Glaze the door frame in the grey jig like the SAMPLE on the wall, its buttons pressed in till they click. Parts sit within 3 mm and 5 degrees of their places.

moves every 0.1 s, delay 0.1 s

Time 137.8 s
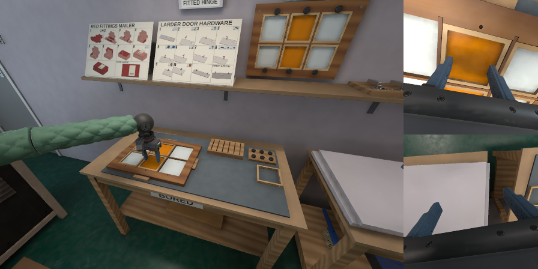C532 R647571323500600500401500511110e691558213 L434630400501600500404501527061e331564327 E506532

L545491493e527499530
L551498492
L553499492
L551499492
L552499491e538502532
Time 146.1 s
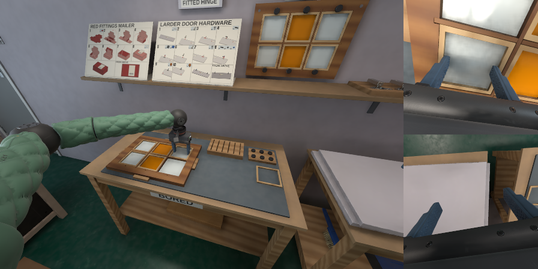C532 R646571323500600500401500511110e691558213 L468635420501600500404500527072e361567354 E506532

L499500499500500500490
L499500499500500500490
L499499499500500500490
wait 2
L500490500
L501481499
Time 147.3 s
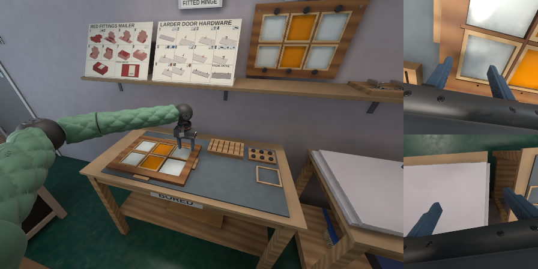C532 R646571323500600500401500511110e691558213 L481626415500600500404500528062e370564360 E506532

L551500480e540504520
L551499480e541503519
L551499479
L552499479
L552500479
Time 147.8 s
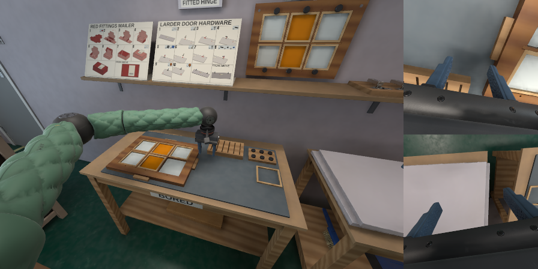C532 R646571323500600500401500511110e691558213 L506626406500600500404500527062e386564367 E506532

L551500480e546503514
L552500480
L551499480
L552499479
L551499480e551504507
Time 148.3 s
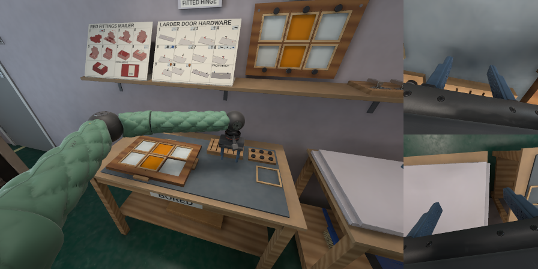C532 R646571323500600500401500511110e690558213 L534627395500600500404500527062e410566374 E506532

L552500479e555501506
L551500480
L551501480
L545503482
L539507483
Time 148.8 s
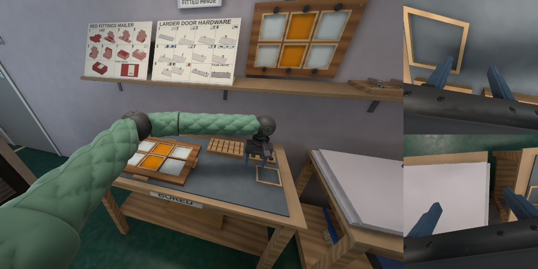C532 R646571323500600500401500511110e690558213 L562627385500600500404500527062e436567376 E506532

L528507488
L519505492e524505497
L509503496e515503498
Le508502499
hold
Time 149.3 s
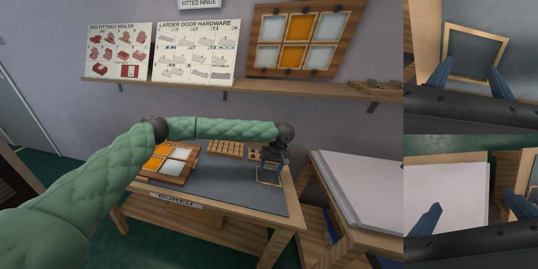C532 R645572323500600500401500511110e690558213 L575632379500600500404500527062e449570375 E506532

hold
L499505499500501500500
L499512499
L498513498
L498509498
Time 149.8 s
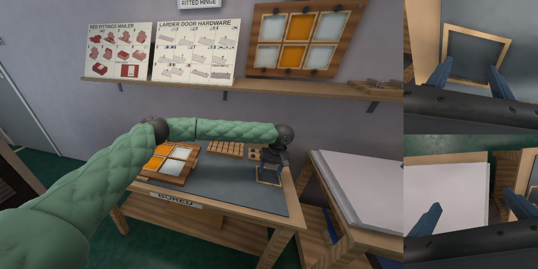C532 R645571323500600500401500511110e690558213 L576634379500600500404500528062e449571375 E506532

L499504499
hold
hold
hold
L499498499500500500513
hold
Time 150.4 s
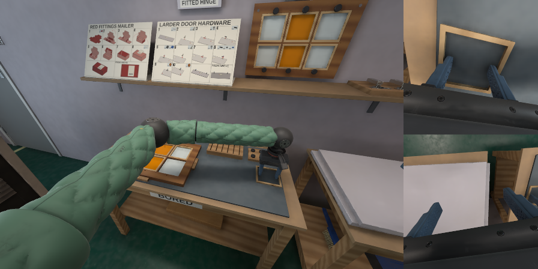C532 R645571323500600500401500511110e690558213 L575637379500600500404500528062e449573375 E506532

hold
hold
L499494499
L499484499
L493476500
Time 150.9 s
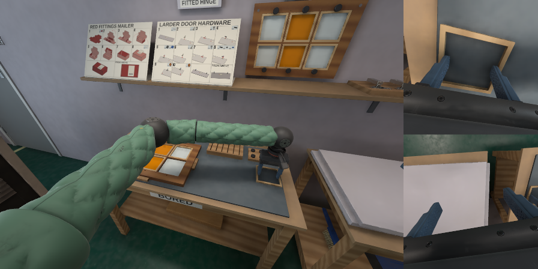C532 R645571323500600500401500511110e690558213 L575635379500600500404500528072e449572375 E506532

L482473501e488485503
L468477504501500500500e475488503
L456487505e463495502
L449496505e456500500
L447499505501499501500e456500499
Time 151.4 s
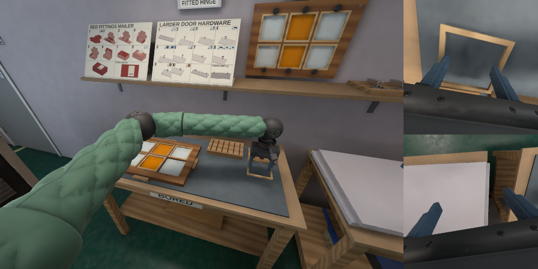C532 R645571323500600500401500511110e690558213 L561626381500600501404500528072e437566376 E506532

L447498505e455499497
L448499505e455501495
L446497506e455498493
L447499505501500501500
L446498506
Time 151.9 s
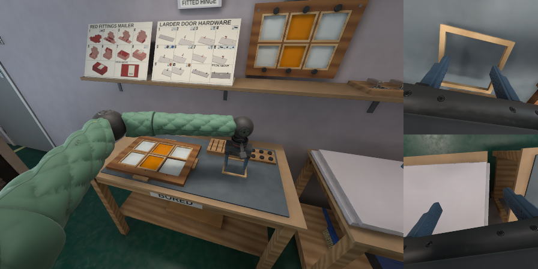C532 R646571323500600500401500511110e690558213 L533626384499600502404499528072e410565374 E506532

L446499505
L447499505500500501500
L448499505501500501500e457498484
L447498506e456495482
L447498505501500501500e456497480
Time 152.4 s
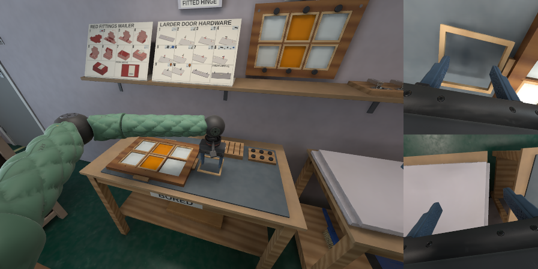C532 R646572323500600500401500511110e691559213 L505627387498600504404497528072e384565366 E506532

L447499505e459498479
L447498506
L446499506501499501500
L447498505
L451500504
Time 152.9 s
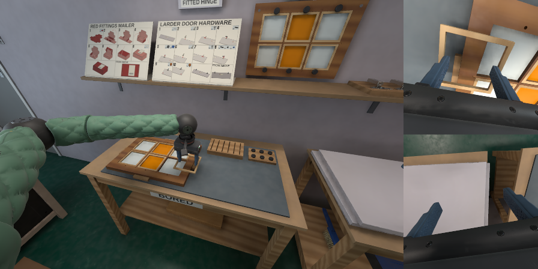C532 R646571323500600500401500511110e691558213 L477626391497600506404496527072e360562353 E506532

L456502504e471499477
L466505504501500501500e479498483
L481509502
L493509500
L497504500
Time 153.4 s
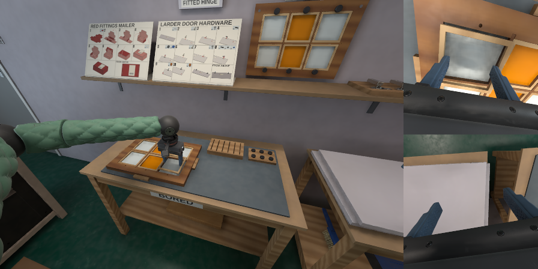C532 R646571323500600500401500511110e691558213 L460629393496600507404495527072e346562343 E506532

hold
hold
hold
L500500499
L500503500
L500504500499501499500
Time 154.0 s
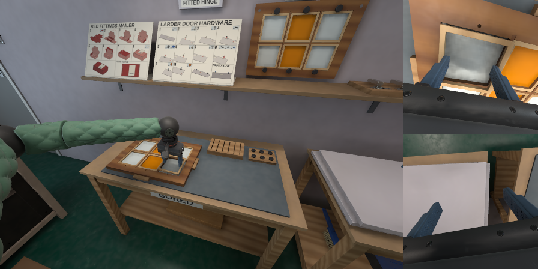C532 R646571323500600500401500511110e691558213 L460630393496600507404495527072e346562342 E506532

L500503498
L501502496499500499500
L500502496498500499500
L500504498497500498500
L499505498496500498500
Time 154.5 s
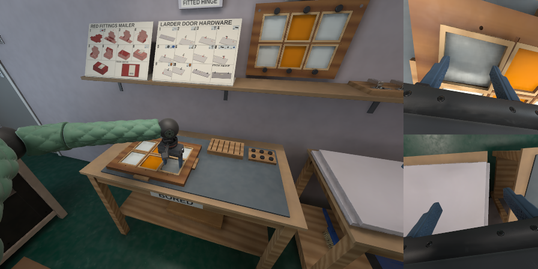C532 R646571323500600500401500511110e691558213 L460632392498600504404497527072e346564342 E506532

L499505499497500498500
L499504499498500499500
hold
hold
L499500499499500500490
L499500499499500500490
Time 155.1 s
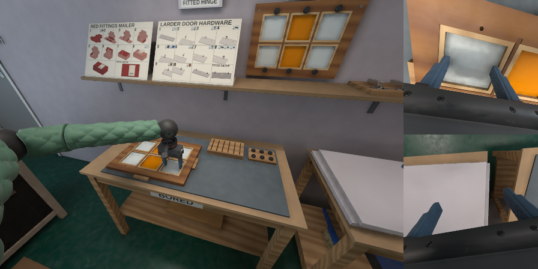C532 R646571323500600500401500511110e691558213 L460634392500600500404500527072e345565342 E506532

L499500499500500500490
L499500500500500499467
hold
hold
L500494499
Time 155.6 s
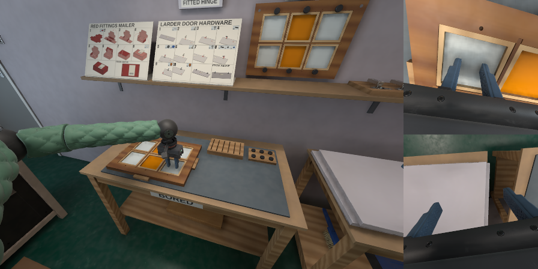C532 R646571323500600500401500511110e691558213 L460634392501600500404501527034e345566342 E506532

L500485499501500501500
L506478500
L518477502
L531482505e527494523
L543491508e538497530
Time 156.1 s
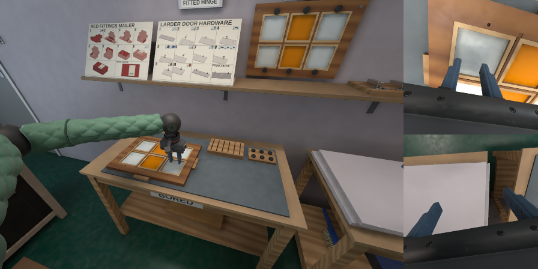C532 R646571323500600500401500511110e691558213 L466626393500600501404500527034e348563344 E506532

L550496509e545500533
L552500508e548505532
L552499508e547504529
L551499508e549503527
L550499508e548504524
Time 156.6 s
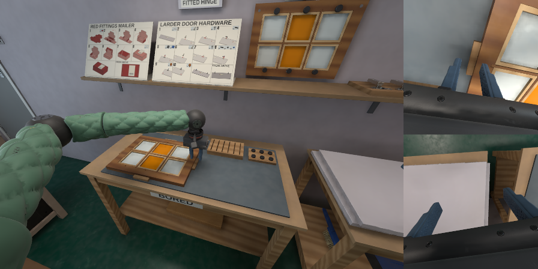C532 R646571323500600500401500511110e691558213 L492625398500600500404500527034e370562359 E506532

L551498509e552504523
L551499509e553503521
L550499508e552503518
L550499508e553503516
L551498508
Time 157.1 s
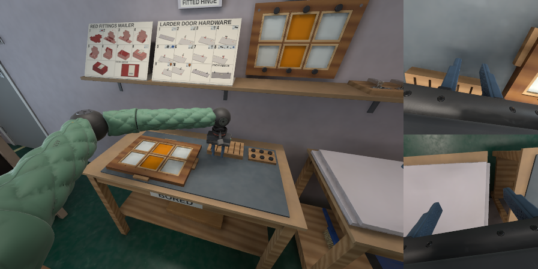C532 R646571323500600500401500511110e690558213 L519626403499600500404499527034e395563370 E506532

L551499508
L552498508
L552499509e556503507
L551499509e558503505
L549501508e554504502
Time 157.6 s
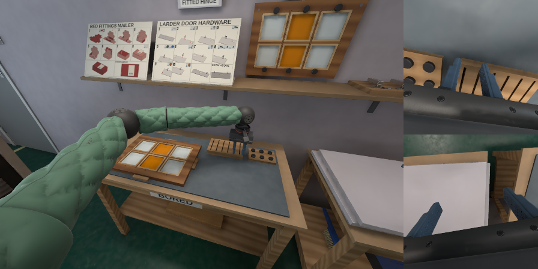C532 R646571323500600500401500511110e690558213 L547626407499600500404499527034e422564376 E506532

L543504507e549505500
L533504506
L523504504
L513502502
L505500500
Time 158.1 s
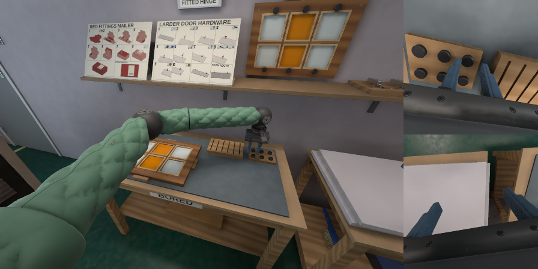C532 R645571323500600500401500511110e690558213 L566629411499600500404499527034e443565376 E506532

hold
hold
hold
L499504500
L499510500
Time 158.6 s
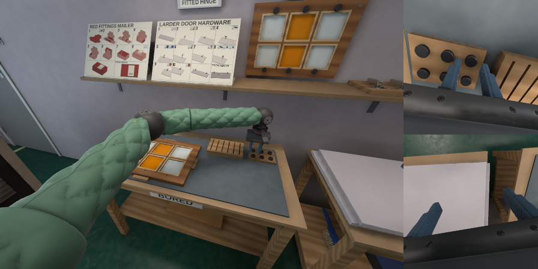C532 R645571323500600500401500511110e690558213 L567629411500600500404500527034e445565376 E506532

L499511499500500499500
L499508499
L499504499
hold
hold
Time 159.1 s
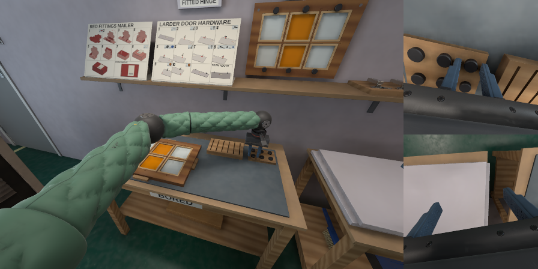C532 R645571323500600500401500511110e690558213 L567634411500600500404500527034e445569376 E506532

L499499499500500500466
hold
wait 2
L499497499
L499489499
L497481500
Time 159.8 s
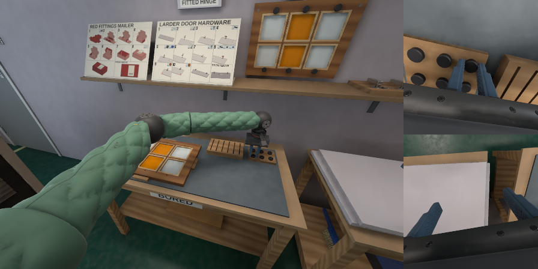C532 R645571323500600500401500511110e690558213 L566634411500600500404500527022e445569376 E506532

L486477503500500499500e491491501
L472478506500500498500e478490502
L458485510499500497500e464497501
L450493512498500496500e456504499
L446499513498500496500
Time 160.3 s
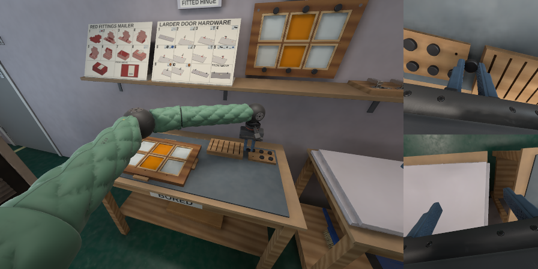C532 R645571323500600500401500511110e690558213 L556624414503600500404503527022e433564377 E506532

L447499512499500496500
L447499512499500496500
L447498512499500496500e455506491
L447499512498500496500e458504490
L446499513498500496500e458505488
